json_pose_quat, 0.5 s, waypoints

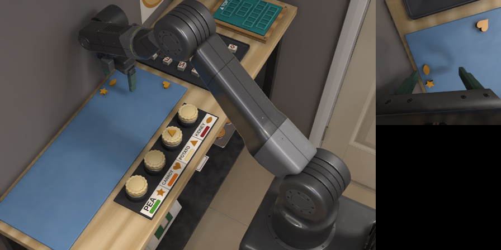R 708 -187 48, 0 -1 -100, -99 17 0, 92. Base. Camera 13 663 1226, 29 -54 -79, -88 -48 0
{"arm": {"position": [0.708, -0.187, 0.048], "rotation": [0.002, 0.644, -0.765, 0.002], "gripper": 0.092}, "base": [0.000, 0.000, 0.000]}

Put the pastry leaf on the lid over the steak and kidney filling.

{"arm": {"position": [0.708, -0.188, 0.024], "rotation": [-0.002, 0.664, -0.748, 0.003]}, "base": [-0.001, 0.000, 0.000]}
